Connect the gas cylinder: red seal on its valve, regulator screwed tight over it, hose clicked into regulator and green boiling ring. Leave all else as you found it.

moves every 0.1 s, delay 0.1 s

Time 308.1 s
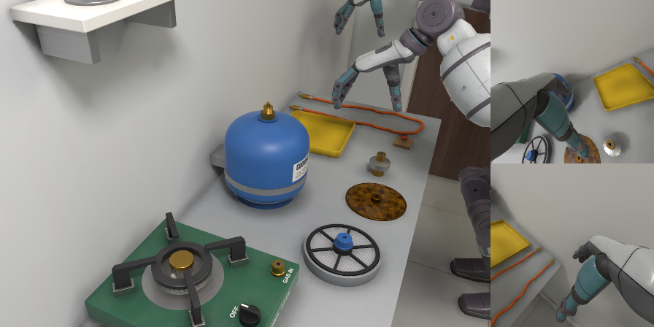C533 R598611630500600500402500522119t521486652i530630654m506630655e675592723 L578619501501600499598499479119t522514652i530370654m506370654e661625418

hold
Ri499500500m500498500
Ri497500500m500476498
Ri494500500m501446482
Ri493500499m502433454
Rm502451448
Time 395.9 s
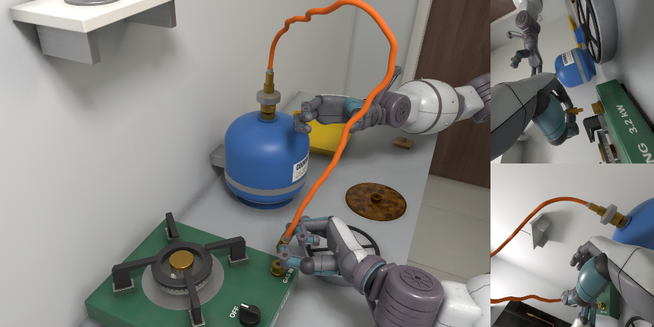C533 R542603445473486405404500528065t521515653i530601654m506600654e677636548 L517643401405518527476514404002t524458633i527428635m508444578e672639348

hold
R500501500 L500500499500499500500
hold
hold
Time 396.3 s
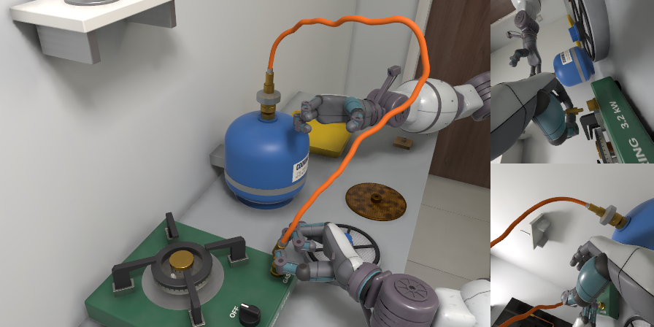C533 R542603446473486405404500527065t521515653i530601654m506600654e677635549 L516644400405516527476515404002t524458633i527428635m508444578e671640350

hold
hold
hold
L501503500504500498500
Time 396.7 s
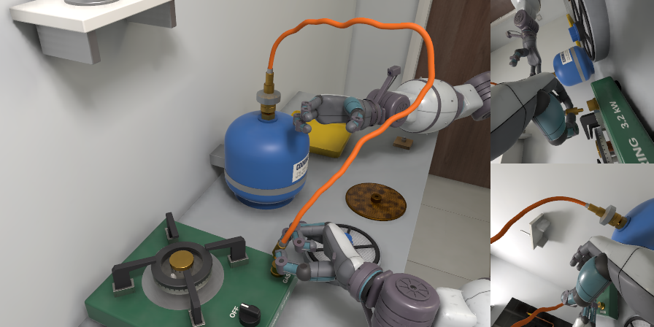C533 R542603446473486405404500527065t521515653i530601654m506600654e677635550 L516644400405516526476514404002t524458633i527428635m508444578e671640350

L501506500507500496500
L501508500508500496500
L500506500506499496500
L500505500
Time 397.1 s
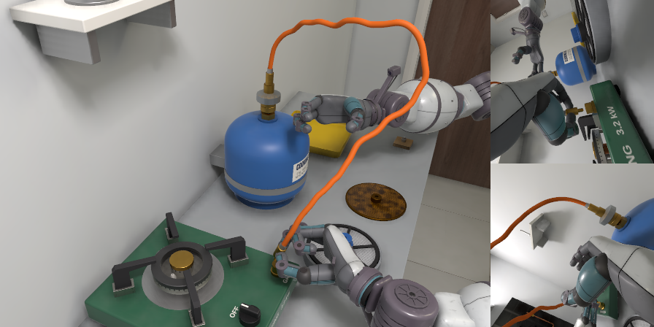C533 R542603446473486405404500527065t521515653i530601654m506600654e677635550 L516646399405518527477522405002t524458633i527428635m508444578e671641352

L500504500
L501503499
L503502498
L504502497
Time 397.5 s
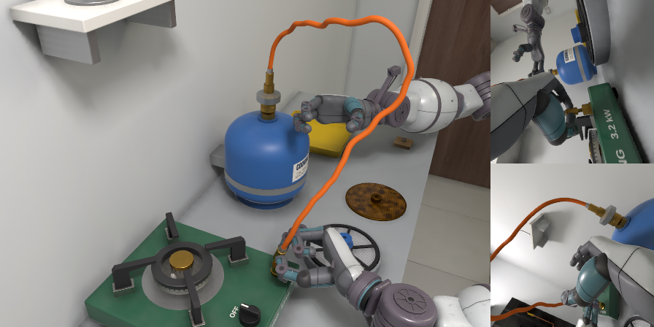C533 R542603446473486405404500527065t521515653i530601654m506600654e677635549 L517647399406519527478525406002t524458633i527428635m508444578e672642353

L504502497
L503502497
L502501498499500498500
L499500501495500493500
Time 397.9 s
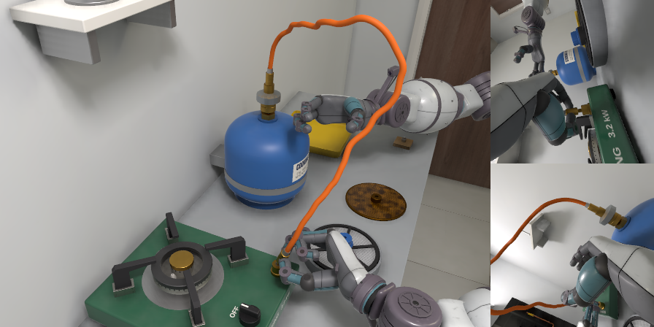C533 R542603446473486405404500527065t521515653i530601654m506600654e677635550 L518648398406519527478525406002t523458633i527428635m508444578e673642352

L496500504490501488500
L493501506488501485500e478463457
L492502506488500485500t506478489i505522486
L494502504492500490500
